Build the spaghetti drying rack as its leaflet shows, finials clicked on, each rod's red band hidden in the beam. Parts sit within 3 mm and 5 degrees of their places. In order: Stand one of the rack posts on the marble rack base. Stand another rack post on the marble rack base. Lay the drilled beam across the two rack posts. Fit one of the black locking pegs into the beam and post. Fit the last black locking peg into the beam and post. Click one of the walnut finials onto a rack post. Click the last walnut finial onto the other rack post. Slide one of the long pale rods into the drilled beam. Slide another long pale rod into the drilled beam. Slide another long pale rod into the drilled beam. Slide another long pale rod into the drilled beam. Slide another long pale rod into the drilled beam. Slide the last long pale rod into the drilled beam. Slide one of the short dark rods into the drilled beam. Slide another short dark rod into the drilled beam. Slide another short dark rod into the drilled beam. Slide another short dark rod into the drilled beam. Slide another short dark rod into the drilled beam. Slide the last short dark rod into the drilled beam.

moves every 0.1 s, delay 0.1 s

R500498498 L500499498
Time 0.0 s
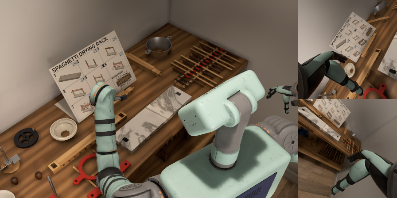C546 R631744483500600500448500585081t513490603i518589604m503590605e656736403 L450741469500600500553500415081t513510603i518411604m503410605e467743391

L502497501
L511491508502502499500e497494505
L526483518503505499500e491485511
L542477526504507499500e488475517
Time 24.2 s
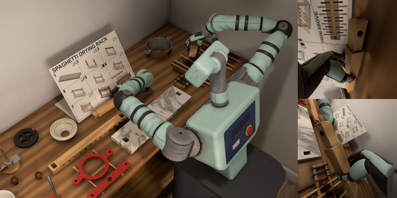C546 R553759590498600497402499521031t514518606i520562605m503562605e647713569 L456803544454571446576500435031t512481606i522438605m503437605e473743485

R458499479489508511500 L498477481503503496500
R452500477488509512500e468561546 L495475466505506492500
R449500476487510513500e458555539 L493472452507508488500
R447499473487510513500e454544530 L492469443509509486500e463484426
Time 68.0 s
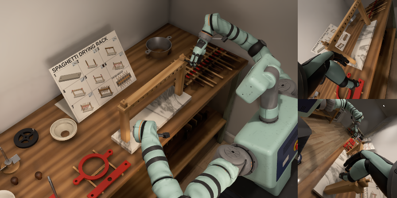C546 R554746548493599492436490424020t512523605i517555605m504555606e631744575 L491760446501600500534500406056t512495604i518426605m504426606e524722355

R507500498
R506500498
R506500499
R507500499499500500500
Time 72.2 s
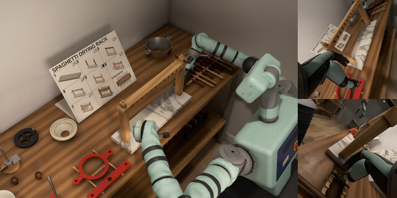C546 R546796578493599491434489425016t513525604i518554606m504554605e625769571 L491760446500600500534500406056t512495604i518426605m504426606e524722355

R497507503
R500501500
hold
hold
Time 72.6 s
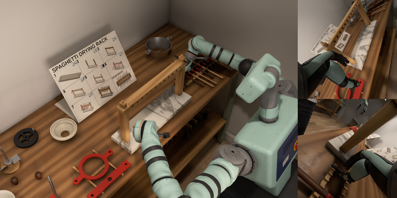C546 R544799580493599492434490425016t513525604i518554606m504554605e624770570 L492760446501600500534500406056t512495604i518426605m504426606e524722355

hold
R500505499500501500500
R500511499
R500512499
R501510499
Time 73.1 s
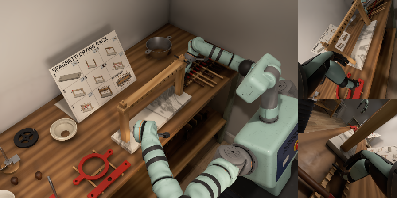C546 R544803579493599492434490426016t513525604i518554606m504554605e624772569 L491760446501600500534500406056t512495604i518426605m504426606e524722355

hold
R501500499
hold
hold
hold
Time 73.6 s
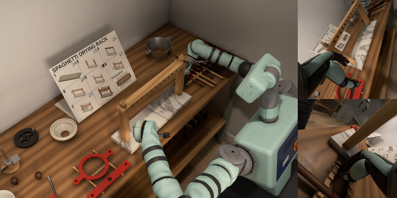C546 R544805580493599492434490426016t513525604i518554606m504554605e624773569 L491760446501600500534500406056t512495604i518426605m504426606e524722355

R501499500
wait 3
Rt500503500i501497500m499497500
hold
Rt500503500
Rt500504500i500498500m500497500
Rt500504500i500498500
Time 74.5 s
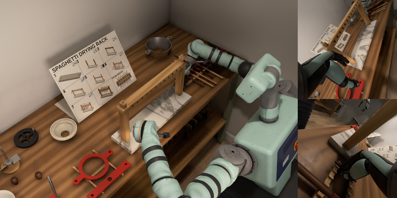C546 R544805580493599492434490426009t513529604i518551606m503551605e624773569 L491760446501600500534500406056t512495604i518426605m504426606e524722355

Rt501504500i500498500m501497500
Rt501505499i499498500
Rt501506499i499498500m500497500
Rt500507498
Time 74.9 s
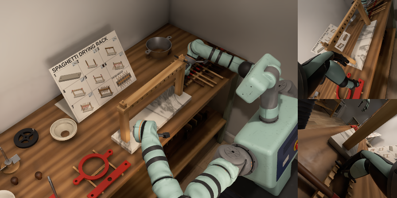C546 R544805580493599492434490426005t513532604i518550606m504549606e624773569 L491760446501600500534500406056t512495604i518426605m504426606e524722355

Rt500507498m500497500
Rt500508498i500497500
R501499499m500496499
R501498499t499509497m500495497
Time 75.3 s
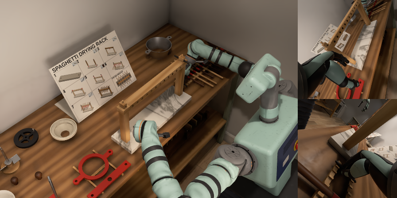C546 R544805579493599492434490426004t513533605i518550607m503549607e624773569 L492760446501600500534500406056t512495604i518426605m504426606e524722355

R501491499
R502482499
R506477496
R511475492
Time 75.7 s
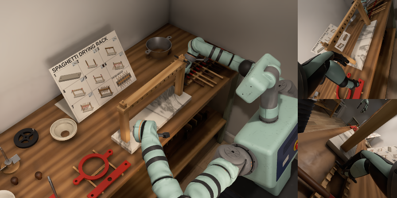C546 R544799579493599492434490426003t512533604i518550607m503549606e625770570 L491760446501600500534500406056t512495604i518426605m504426606e524722355

R519471485
R526467478
R529465473
R529465470
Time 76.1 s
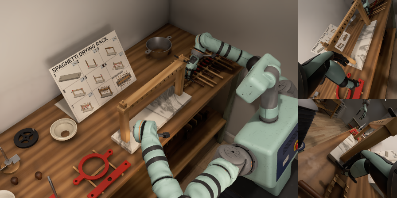C546 R554786570493600493434490426003t512533604i518550607m503549606e637766574 L492760446501600500534500406056t512495604i518426605m504426606e524722355

R525467467499499500500
R521469466
R513472464
R506475463
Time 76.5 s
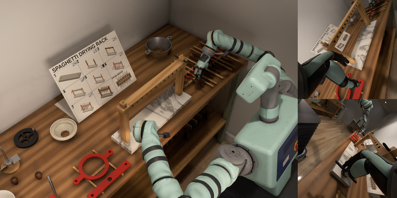C546 R563773556493600493434490425003t512533604i518550607m503549606e646760576 L492760446501600500534500406056t512495604i518426605m504426606e524722355

R498477460
R490480458499499500500
R482483456
R477485455e460498497
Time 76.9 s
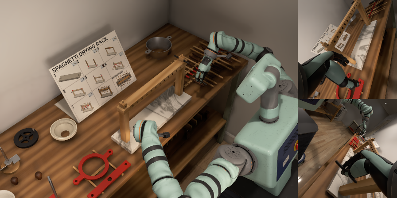C546 R559765538493600493435491425003t512533604i518550607m503549606e638755576 L492760446501600500534500406056t512495604i518426605m504426606e524722355

R472487456
R469488457
R468487458499499501500
R468488459
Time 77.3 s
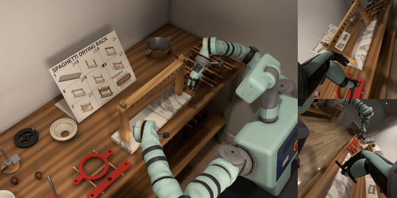C546 R546760519494600493435490424003t512533604i518550607m503549606e619752572 L491760446501600500534500406056t512495604i518426605m504426606e524723355

R468487459
R469486459
R471485458
R473483457
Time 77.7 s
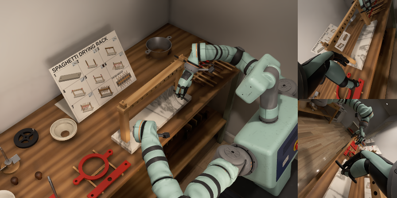C546 R532755501494600492435490424003t512533604i518550607m503549606e600746562 L491760446501600500534500406056t512495604i518426605m504426606e524723355

R476481457e464486470
R480479457
R485480461
R489483467
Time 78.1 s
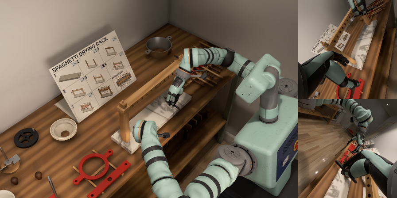C546 R523747483494600492435490424003t512533604i518550607m503549606e587738550 L491760446501600500534500406056t512495604i518426605m504426606e524722355

R493486477
R497490485
R500495493
R501497498
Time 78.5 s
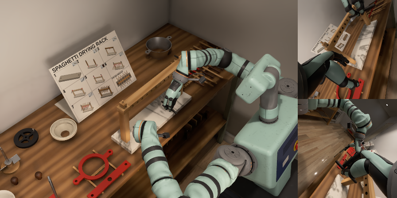C546 R521743475494599492435490424003t512533604i518550607m503549606e583734544 L491760446501600500534500406056t512495604i518426605m504426606e524722355

hold
hold
B500501500
B504508500
B511521500
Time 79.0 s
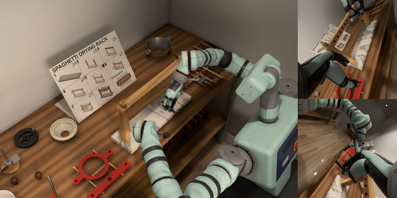C546 R521743475493599492435489424003t512533604i518550607m503549606e582734543 L491760446500600500534500406056t512495604i518426605m504426606e523722355

B518533500
B523541500
B524544500
B522541500
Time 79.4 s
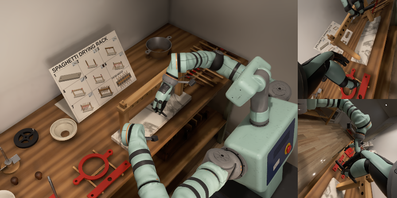C546 R507743470493599492435489424003t512533604i518550607m503549606e569734538 L478760441500600500534500406056t512495604i518426605m504426606e510722350

B517532500
B510518500
hold
hold
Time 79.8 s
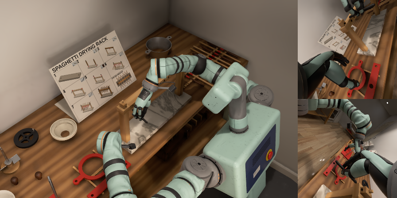C546 R491743463494599492435490424003t512533604i518550607m503549606e555734534 L462761434501600500534500406056t512495604i518426605m504426606e495722344

hold
hold
hold
hold
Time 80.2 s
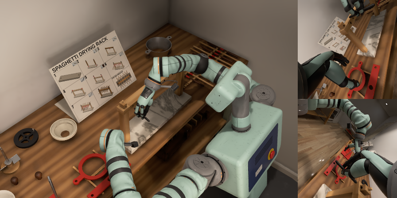C546 R493743464493599492435489424003t512533604i518550607m503549606e555734533 L463760435501600500534500406056t512495604i518426605m504426606e496722344

hold
hold
hold
hold
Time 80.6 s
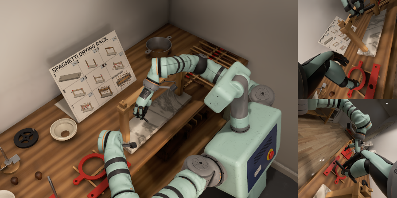C546 R493743464493599492435489424003t512533604i518550607m503549606e555734533 L463760435500600500534500406056t512495604i518426605m504426606e496722344

R497500502499497499500
R494501506498494498500
R492503508497493497500
R491503509497493497500
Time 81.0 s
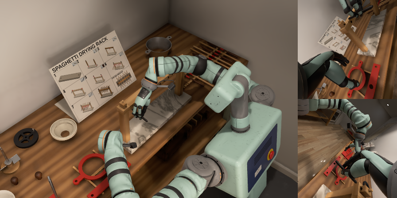C546 R490744466496599490440489421003t512533604i518550607m503549606e554736532 L463760435501600500534500406056t512495604i518426605m504426606e496722344

R493501508499495498500
R495499506
R498498503500500500500
hold
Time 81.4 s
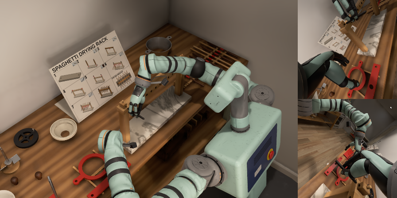C546 R487745469500599488444490418003t512533604i518550607m503549606e552737530 L463760435501600500534500406056t512495604i518426605m504426606e496722344

R502499500
hold
hold
R500499502
R498499503
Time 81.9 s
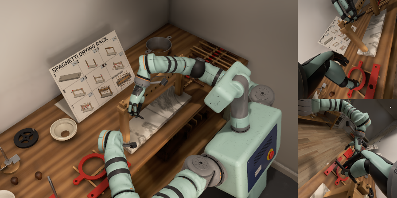C546 R487745469500599488444490418003t512533604i518550607m503549606e552737530 L463760435501600500534500406056t512495604i518426605m504426606e496722344

R498499504
R498499504
R498499504
R497498503
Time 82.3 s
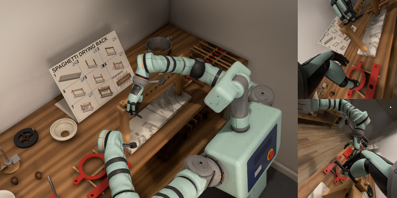C546 R485745471500599488444490418003t512533604i518550607m503549606e552737529 L463760435501600500534500406056t512495604i518426605m504426606e496722344

R497498503
R498498504
R498498504
R497498504
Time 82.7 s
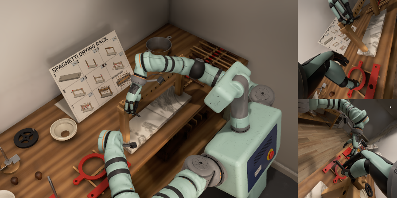C546 R483745472500599488444490418003t512533604i518550607m503549606e552737528 L463760435501600500534500406056t512495604i518426605m504426606e496722344

R498498504
R498498503
R497499503
R497499503500501501500
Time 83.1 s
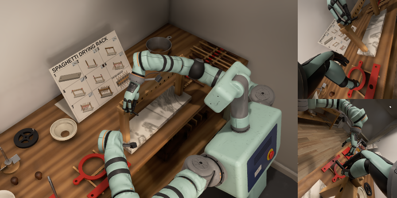C546 R481745474500599488444490418003t512533604i518550607m503549606e551737528 L463760435501600500534500406056t512495604i518426605m504426606e496722344

R498498503
R500498502
hold
hold
Rt499502499i500498499m500497498
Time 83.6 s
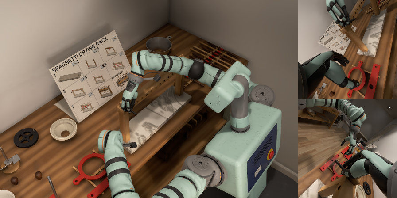C546 R480745475499599488443489418003t512533604i518550607m503549606e551737527 L463760435501600500534500406056t512495604i518426605m504426606e496722344

Rt500501500i500499500m500499500
Rt500499500i500501500m500501500
Ri500502500m500502500
Rt500499500i500503500m500502500
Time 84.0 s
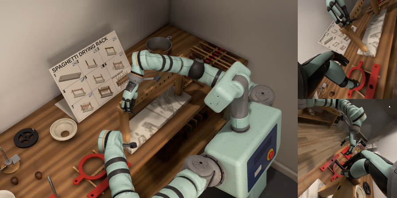C546 R480745475499599488443489418006t512532605i518551607m503550606e551737527 L463760435501600500534500406056t512495604i518426605m504426606e496722344

Rt500498500i500503500m500503500
Rt500494500i500507499m500506500
Rt500492500i500505499
Ri500502499m501503500
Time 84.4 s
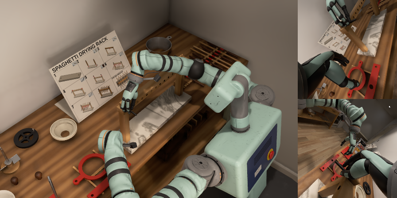C546 R480745475499599488443489418015t512528605i518556606m503554606e551737527 L463760435501600500534500406056t512495604i518426605m504426606e496722344

hold
hold
Ri500499500
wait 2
R504499499
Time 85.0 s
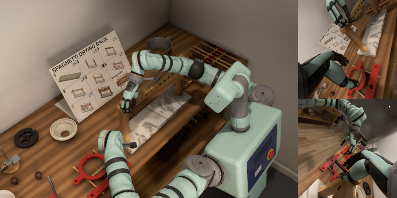C546 R480745475499599488443489418021t512523605i518556606m504556606e551737527 L463760435501600500534500406056t512495604i518426605m504426606e496722344

R510499493501502501500
R515500487502504502500
R519500484502505503500
R521500483502505502500
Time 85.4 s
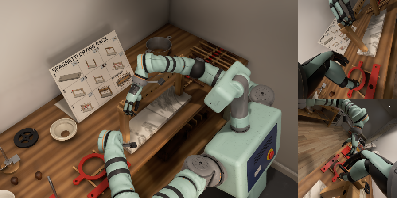C546 R485746470496599490440490421021t512523605i518556606m504556606e553737531 L463760435501600500534500406056t512495604i518426605m504426606e496722344

R521501487501504502500
R518501494501503501500
R514502502
R510501506
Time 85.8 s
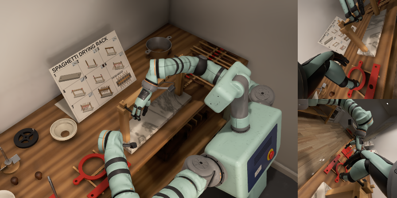C546 R492747467493599492436490424021t512523605i518556606m504556606e556737535 L463760435501600500534500406056t512495604i518426605m504426606e496722344

R506500504500500500500
hold
R501498500
hold
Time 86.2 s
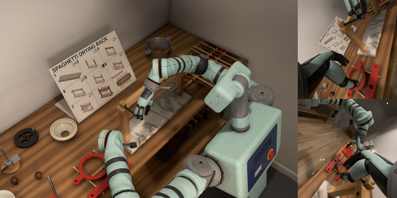C546 R493747468493599492436490424021t512523605i518556606m504556606e557737536 L463760435501600500534500406056t512495604i518426605m504426606e496722344

hold
R499498502
R498497503
R497496503
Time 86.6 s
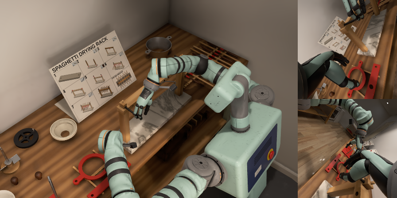C546 R492747469493599492436490424021t512523605i518556606m504556606e557737536 L463760435501600500534500406056t512495604i518426605m504426606e496722344

R497497503
R498497503
R498497503
R498497504
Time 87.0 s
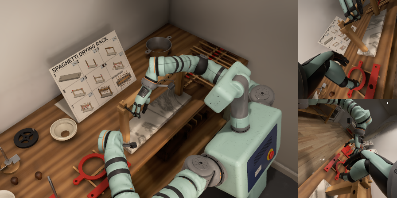C546 R490746470493599492436490424021t512523605i518556606m504556606e556737535 L463760435501600500534500406056t512495604i518426605m504426606e496722344

R498498504
R498498504
R498497503
R497497504
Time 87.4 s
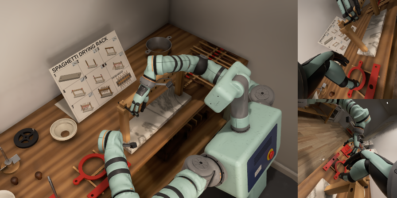C546 R489746472494599492436490424021t512523605i518556606m504556606e556737535 L463760435501600500534500406056t512495604i518426605m504426606e496722344

R497498504
R498499504
R498498504
R498498503
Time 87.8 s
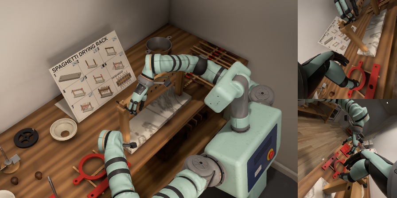C546 R487746473494599492436490424021t512523605i518556606m504556606e556737534 L463760435501600500534500406056t512495604i518426605m504426606e496722344

R499498502
R500498502
hold
hold
